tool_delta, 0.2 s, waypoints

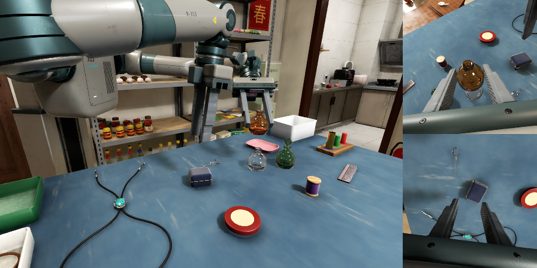R -3 169 487, -13 99 -7, 46 0 -89, 46. L 163 159 559, -1 60 -80, -100 0 1, 53. Camera 299, 0 33 94, 100 0 0

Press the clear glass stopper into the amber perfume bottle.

R556468507500501500500 L457474447501500499486
